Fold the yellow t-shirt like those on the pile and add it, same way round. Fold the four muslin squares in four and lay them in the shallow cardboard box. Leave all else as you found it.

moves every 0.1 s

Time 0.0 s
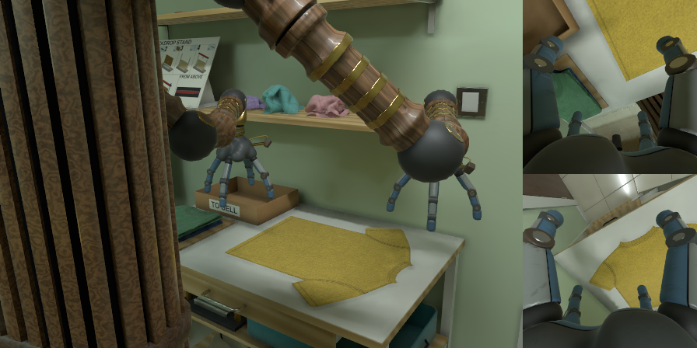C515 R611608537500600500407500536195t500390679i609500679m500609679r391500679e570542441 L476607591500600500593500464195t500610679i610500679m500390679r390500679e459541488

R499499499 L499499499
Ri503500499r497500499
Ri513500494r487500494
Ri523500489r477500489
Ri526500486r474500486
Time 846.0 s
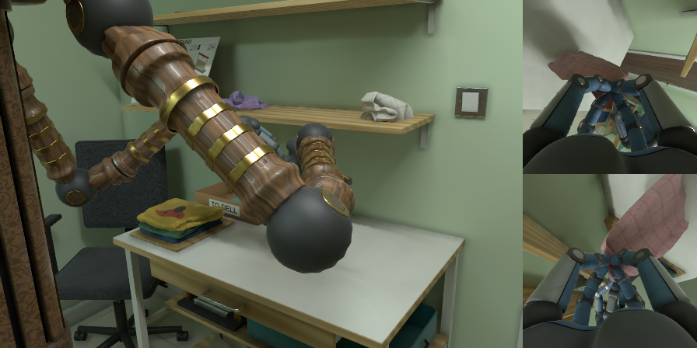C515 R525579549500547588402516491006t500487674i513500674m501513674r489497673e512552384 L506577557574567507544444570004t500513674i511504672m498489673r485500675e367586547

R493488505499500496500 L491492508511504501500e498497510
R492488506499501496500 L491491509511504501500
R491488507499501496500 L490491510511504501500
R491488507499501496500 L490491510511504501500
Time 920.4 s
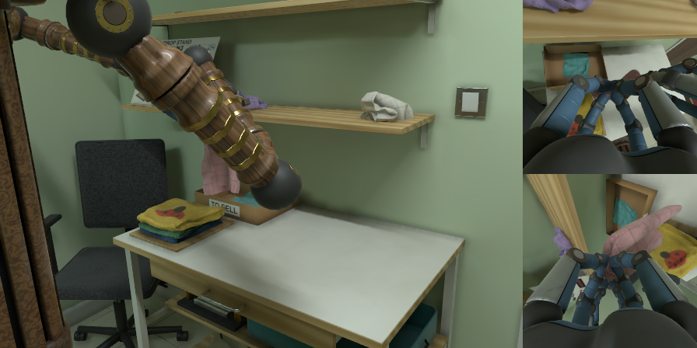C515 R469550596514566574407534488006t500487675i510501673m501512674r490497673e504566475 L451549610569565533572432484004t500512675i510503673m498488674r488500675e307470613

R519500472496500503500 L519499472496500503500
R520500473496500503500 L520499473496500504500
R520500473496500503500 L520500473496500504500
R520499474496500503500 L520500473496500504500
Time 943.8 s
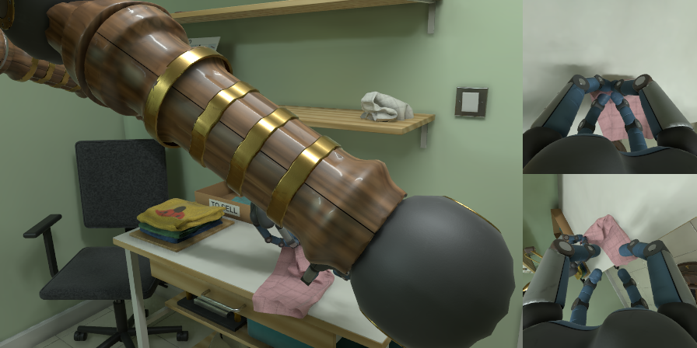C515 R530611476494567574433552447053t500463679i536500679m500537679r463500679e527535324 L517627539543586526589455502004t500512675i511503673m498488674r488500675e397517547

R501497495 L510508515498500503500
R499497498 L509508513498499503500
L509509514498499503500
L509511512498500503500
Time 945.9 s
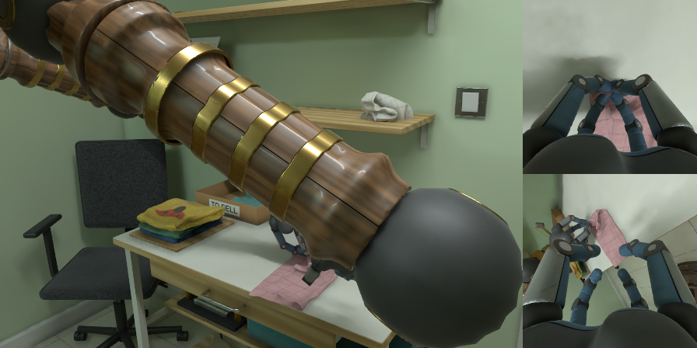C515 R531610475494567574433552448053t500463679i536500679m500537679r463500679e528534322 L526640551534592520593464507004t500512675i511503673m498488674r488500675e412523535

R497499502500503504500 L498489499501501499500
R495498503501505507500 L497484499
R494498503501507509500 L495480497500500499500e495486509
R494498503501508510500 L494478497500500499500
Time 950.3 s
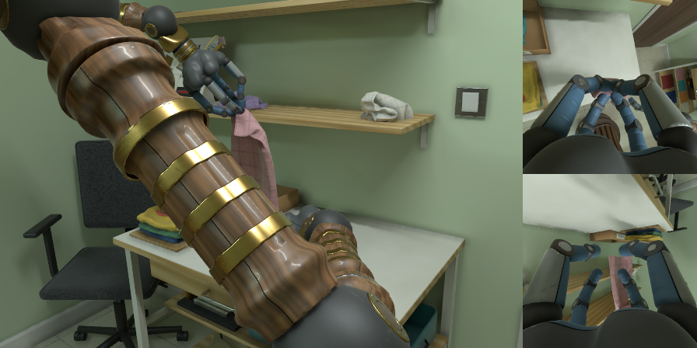C515 R514605491484544588425437518053t500463679i536500679m500537679r463500679e513555327 L482535546562577514578438496004t500512674i511503673m498488675r488499675e339460561

hold
hold
hold
hold
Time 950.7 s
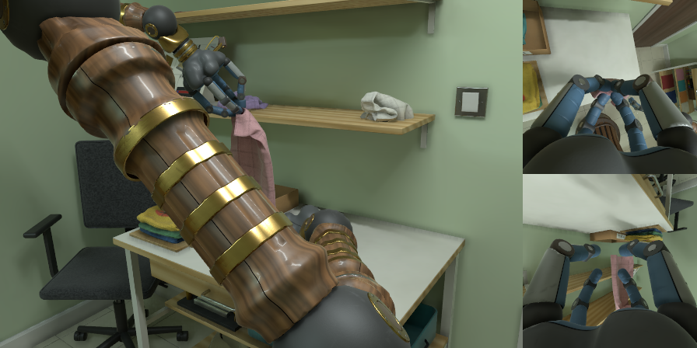C515 R514605491484544588425437518053t500463679i536500679m500537679r463500679e513555327 L482535547562577514578438496004t500512674i511503673m498488675r488499675e339460561

hold
hold
hold
hold
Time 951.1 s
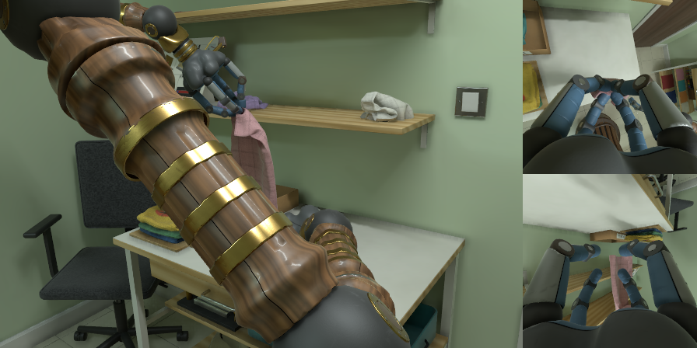C515 R514605491484544588425437518053t500463679i536500679m500537679r463500679e513555327 L482535547562577514578438496004t500512674i511503673m498488675r488499675e339460561

hold
hold
hold
hold
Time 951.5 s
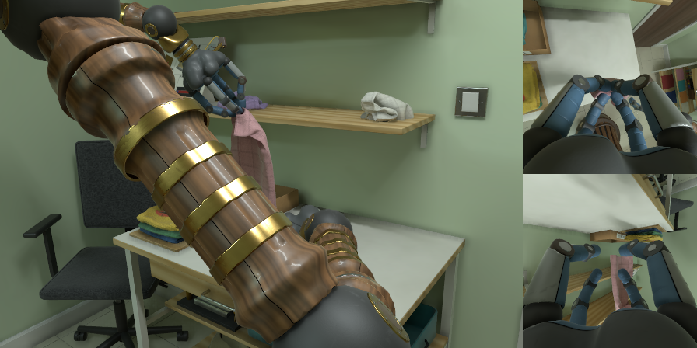C515 R514605491484544588425437518053t500463679i536500679m500537679r463500679e513555327 L482535547562577514578438496004t500512674i511503673m498488675r488499675e339460561

hold
hold
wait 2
R499500499500499499500 L498503496
R499501498500498497500 L496507491500500501500
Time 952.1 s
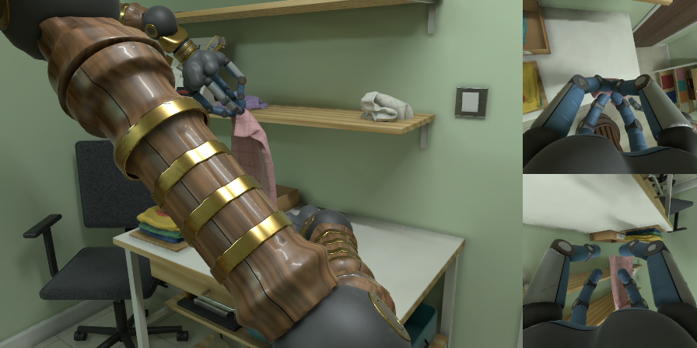C515 R514605491484544588424437518053t500463679i536500679m500537679r463500679e513555327 L482536546562577514578438496004t500512674i511503673m498488675r488499675e339461561

R499502497500498495500 L494511486
R499502496499497494500 L493513483499500501500
R499503496499497494500 L493515481499500501500
R499503496500497494500 L493516481499500502500
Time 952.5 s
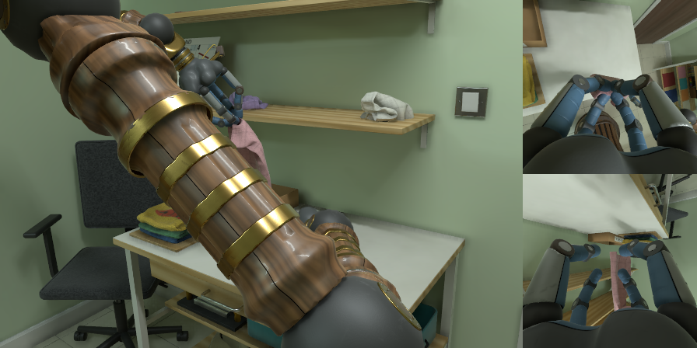C515 R514607489484546587419444515053t500463679i536500679m500537679r463500679e515553326 L480542539560579513579439497004t500512675i511503673m498488675r488499675e340464562

R498503496500497494500 L493516482
R499503496499497494500 L493516482499499501500
R499503496499497494500 L494517483499499502500
R499503496499497494500 L494517483499500502500
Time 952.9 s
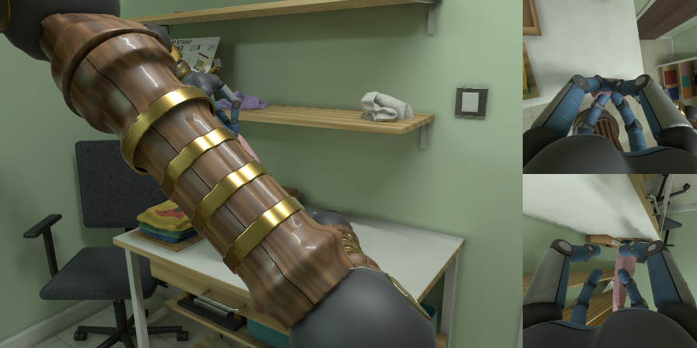C515 R514608488484548586413452511053t500463679i536500679m500537679r463500679e516551326 L477549531558580513581442498004t500512675i511503673m498488675r488500675e343469563

R499503496499497494500 L494517483499500501500
R499503496500497494500 L494517484499500502500
R498503496500497493500 L494517484499500502500
R499503496499497493500 L494517483
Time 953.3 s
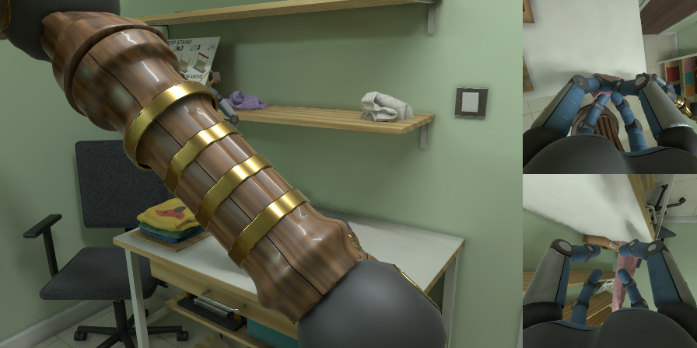C515 R514610486485550585408461507053t500463679i536500679m500537679r463500679e518549325 L475557524556582511583444499004t500512675i511503673m498488675r488500675e347475564

R499503496499497493500 L494518482499499501500
R499503496499497493500 L494518482499499502500
R499503496499497493500 L493518482499500502500
R499503495499496493500 L494518482499500502500
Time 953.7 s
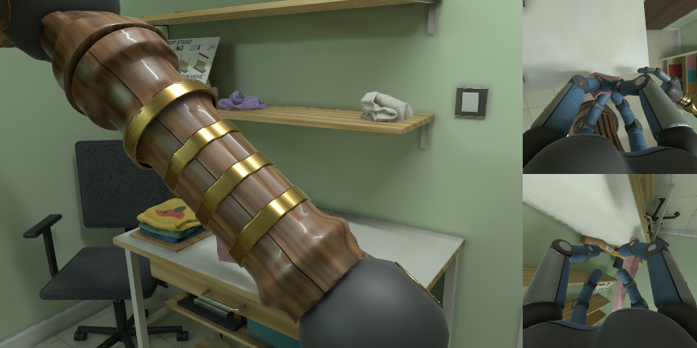C515 R514612484487553584404471503053t500463679i536500679m500537679r463500679e518548324 L473566516554583511584445501004t500512675i511503673m498488675r488500675e351482564

R498503495500496493500 L494519483
R498504496500497493500 L495519484499500502500
R499504496499497493500 L497519486499500502500
R499504495499496493500e500500500 L498520489499499502500
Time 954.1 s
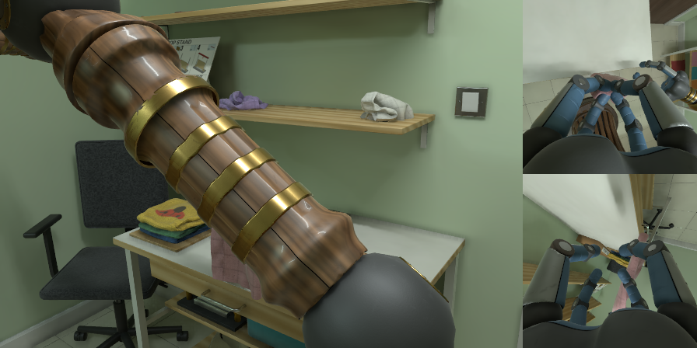C515 R514614482488555583402481498053t500463679i536500679m500537679r463500679e519547324 L472575509552585510585448502004t500512675i511503673m498488675r488500675e356489564

R499504495499496492500e499501500 L500521493
R499504495499496491500 L501523495499500501500
R499505494499496490500 L502525498499500501500
R498506494499496490500 L503527499498500502500
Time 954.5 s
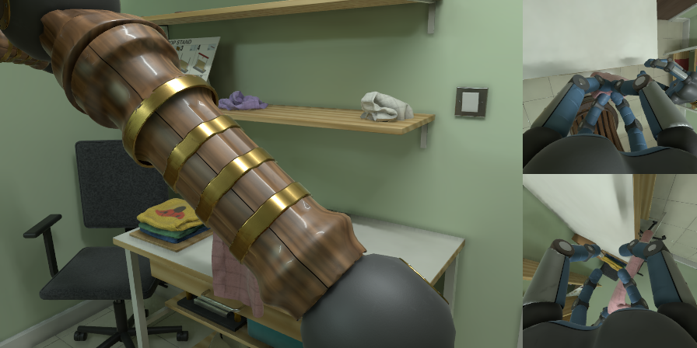C515 R515617480490557581400495491053t500463679i536500679m500537679r463500679e518547322 L473586507550586509586450503004t500512675i511503673m498488674r488500675e359497563

R498506494499495490500 L503523500
R499506494499495490500 L503516502
R499505494499496491500 L506509507
R498505494499496492500 L509505512501499500500
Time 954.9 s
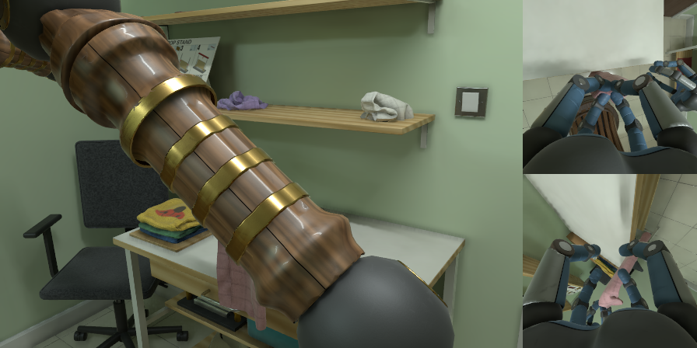C515 R515620477493559580402510484053t500463679i536500679m500537679r463500679e517546321 L476594508549587508587451504004t500512675i511503673m498488674r488500675e362501562

R498505494499496492500 L512502518502499500500
R498505494499496492500 L516501522502499500500
R498503496499496492500 L517501522502500500500
R499502498499497493500 L516502521502500500500
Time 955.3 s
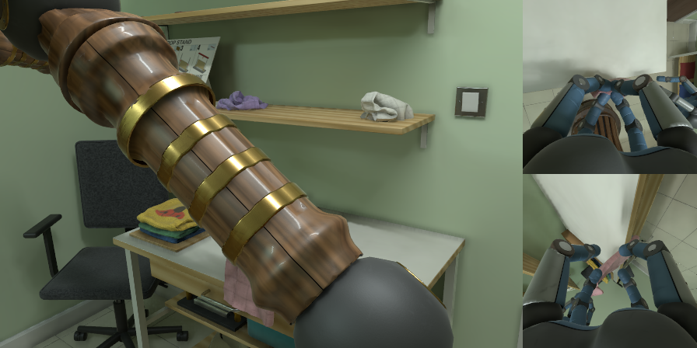C515 R515622475495561579405521478053t500463679i536500679m500537679r463500679e517546320 L483595517548587511587452503004t500512675i511503673m498488674r488500675e365499562

L515503520502499500500
R498499499 L513505518502499501500
L513507517502499501500
L513509517502499500500
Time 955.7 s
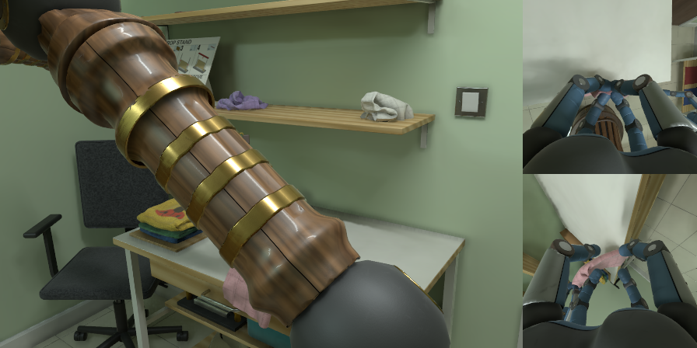C515 R515623474496561579406524477053t500463679i536500679m500537679r463500679e516546320 L489598526546588514588453503004t500512675i511503673m498488674r488500675e371497561

L512510517502499500500
L512511517502499501500
L512512516
R499499500 L511512515501499500500
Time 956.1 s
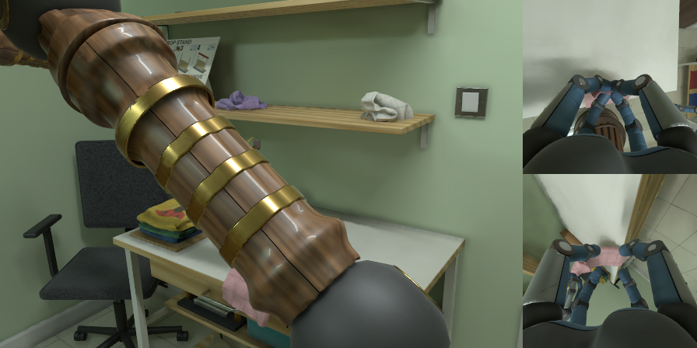C515 R515623474496561579406524477053t500463679i536500679m500537679r463500679e516546320 L496603534545588516589454503004t500512675i511503673m498488674r488500675e376499559

L510513515502499501500
L510515513
L510516512501499501500
L509517513
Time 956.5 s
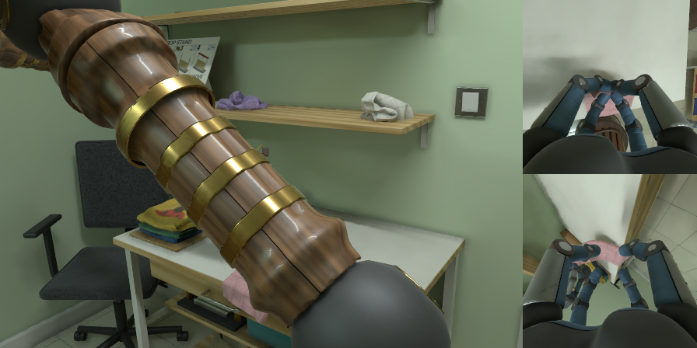C515 R515623475496561579406524477053t500463679i536500679m500537679r463500679e516546320 L500610541543588518590456503004t500512675i511503673m498488674r488500675e381502557

L509517513501499501500
L509517513502499501500
L509517512
L508517513501499501500
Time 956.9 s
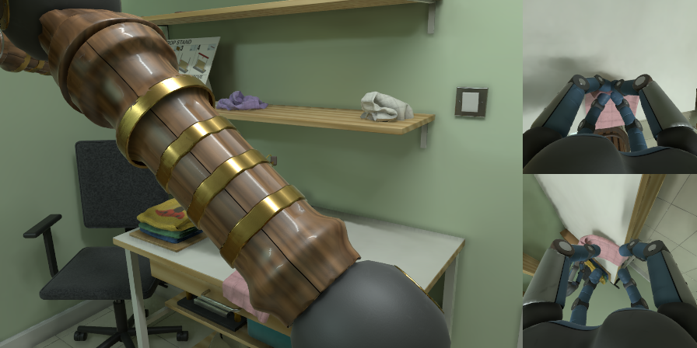C515 R515623475496561579406524477053t500463679i536500679m500537679r463500679e516546320 L505619547541589520590457503004t500512675i511503673m498488674r488500675e386507555

L508517512
L508518511500499501500
L508519511500499501500
L508518511501500501500
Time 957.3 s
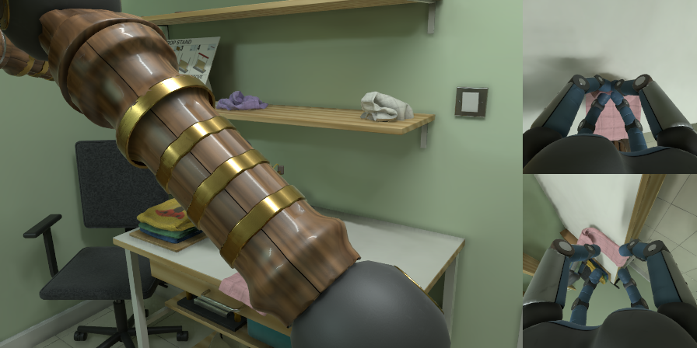C515 R515623475496561579406524477053t500463679i536500679m500537679r463500679e516546320 L509627552539590520591459505004t500512675i511503673m498488674r488500675e392512551

L507519510501499502500
L507519509
L505518507501499501500
L503515506501499502500
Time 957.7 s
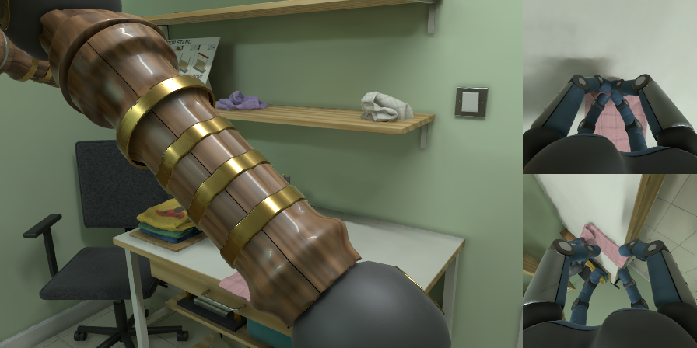C515 R515623475496561579406524477053t500463679i536500679m500537679r463500679e516546320 L513637557536591522592462505004t500512675i511503673m498488674r488500675e398517546

L503511505
L501508503
hold
L499499500
